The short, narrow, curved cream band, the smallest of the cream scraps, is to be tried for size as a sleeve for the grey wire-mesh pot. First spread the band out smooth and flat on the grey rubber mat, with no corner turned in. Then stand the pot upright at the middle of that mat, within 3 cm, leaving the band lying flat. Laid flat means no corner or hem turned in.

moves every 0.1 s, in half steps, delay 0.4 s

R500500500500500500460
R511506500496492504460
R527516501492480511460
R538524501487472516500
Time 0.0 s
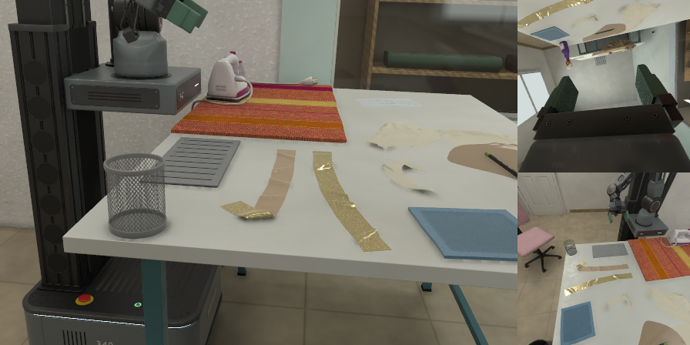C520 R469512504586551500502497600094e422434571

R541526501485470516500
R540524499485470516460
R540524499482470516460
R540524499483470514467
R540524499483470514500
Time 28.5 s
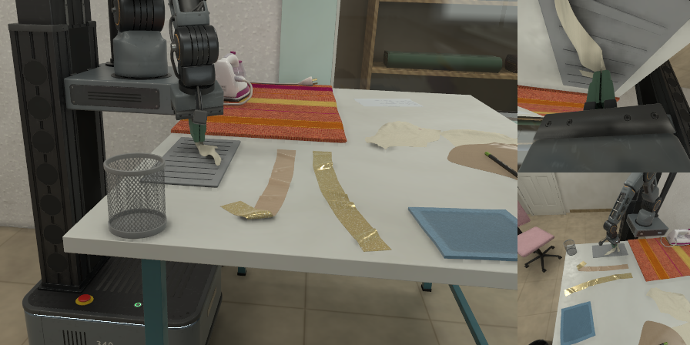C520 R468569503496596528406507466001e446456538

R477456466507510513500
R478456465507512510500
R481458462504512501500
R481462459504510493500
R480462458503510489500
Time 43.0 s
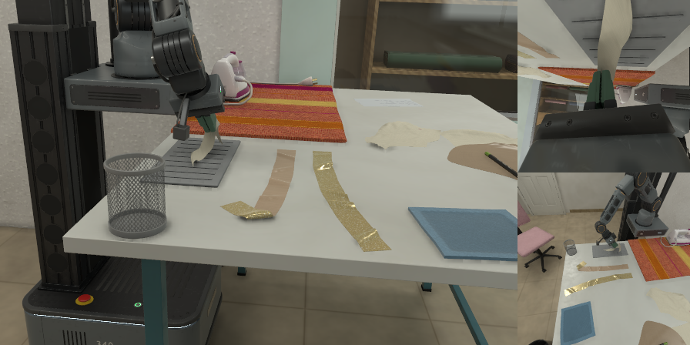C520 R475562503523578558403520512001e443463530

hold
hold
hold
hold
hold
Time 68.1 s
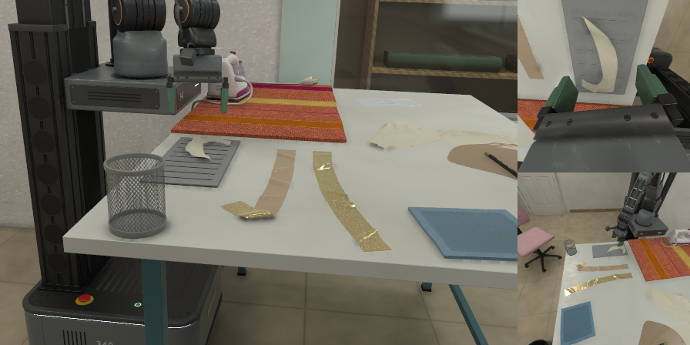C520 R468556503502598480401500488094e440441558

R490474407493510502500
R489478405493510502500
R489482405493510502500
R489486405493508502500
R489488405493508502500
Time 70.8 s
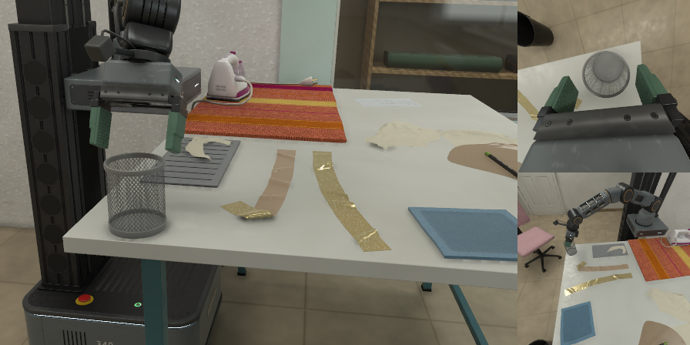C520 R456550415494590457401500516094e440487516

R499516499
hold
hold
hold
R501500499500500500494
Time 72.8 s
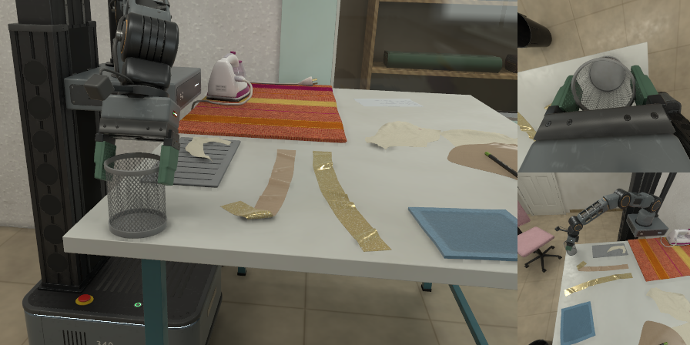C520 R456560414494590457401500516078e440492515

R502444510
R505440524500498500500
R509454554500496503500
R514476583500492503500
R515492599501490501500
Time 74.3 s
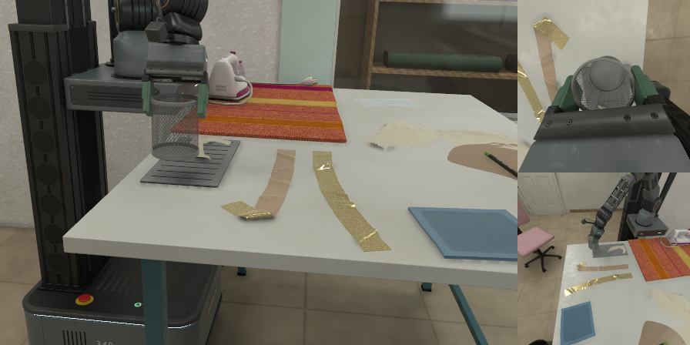C520 R464547464500590456400499499078e440447546

R511518561
R506530537501496501500
R503536517
R501538504
R499532501501500499500
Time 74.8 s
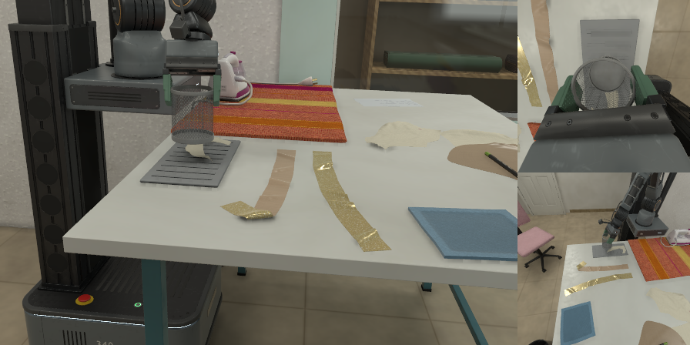C520 R468548487504590456400500492078e439440558

R499518501
hold
hold
hold
R500502500
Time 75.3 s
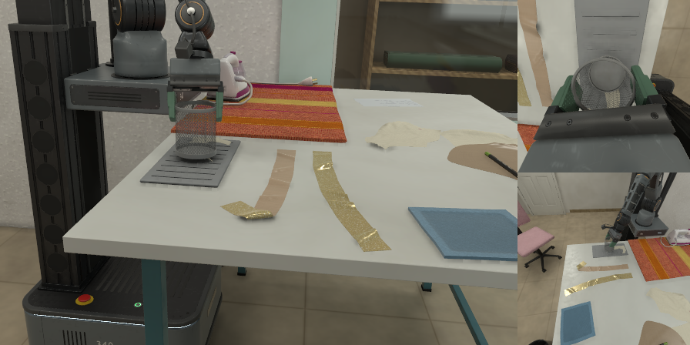C520 R469557490504590457400500490078e442443554

R500506500
R500508500
R500508500
R500508500
R500498500
hold
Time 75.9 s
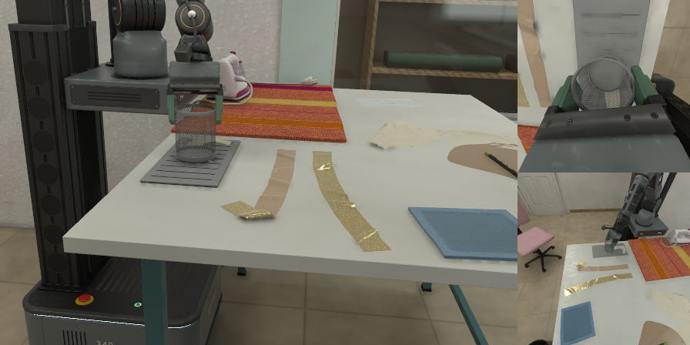C520 R469558490504590457400500490078e442444553

hold
hold
hold
hold
R500500500500500500516
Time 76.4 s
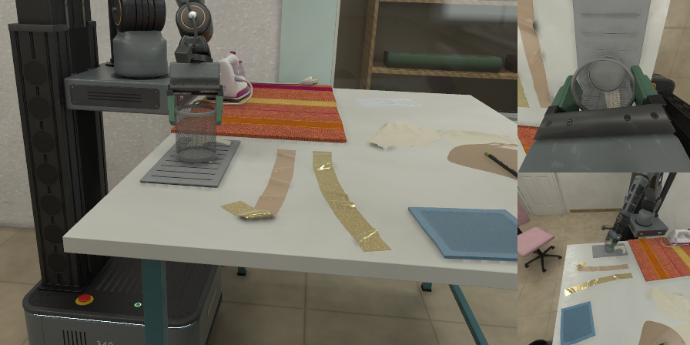C520 R469558490504590457400500490078e442444553

hold
hold
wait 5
R500490500
R500474500
R500458500
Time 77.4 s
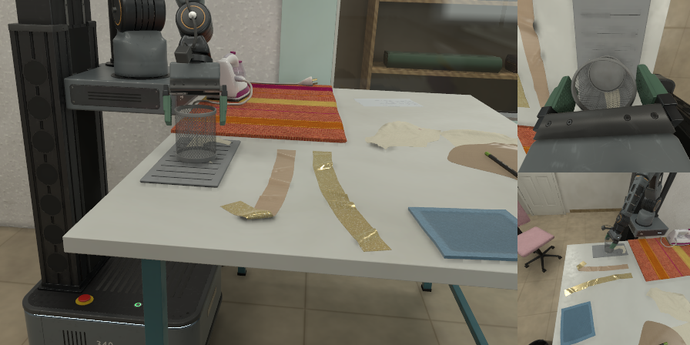C520 R469558490504590457400500490094e442444553

R499448504
R494440511
R490434521
R489438523
R492452520
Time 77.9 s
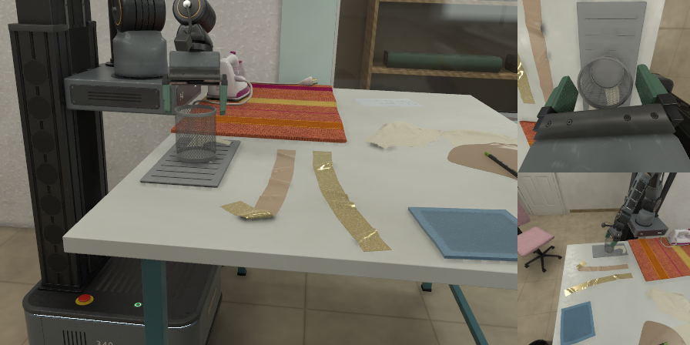C520 R469550490504590457400500491094e439440558

R494472511
hold
R499498501
R500500500
hold
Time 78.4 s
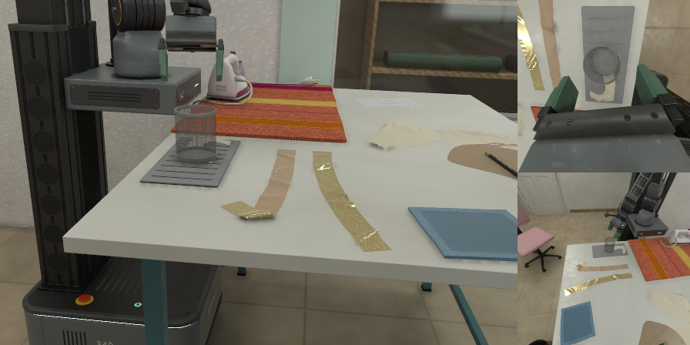C520 R466536495504590457400500490094e432435571

hold
hold
hold
hold
hold
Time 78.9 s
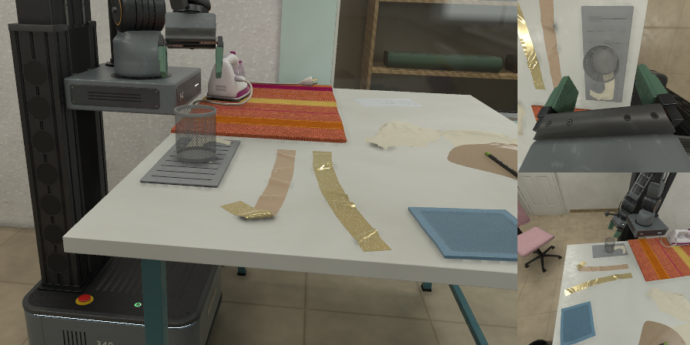C520 R466536495504590457400500491094e432434571

hold
hold
hold
hold
hold
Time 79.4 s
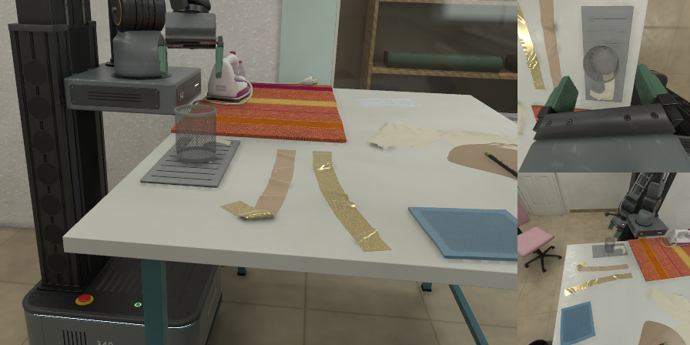C520 R466536495504590457400500491094e432434571

done
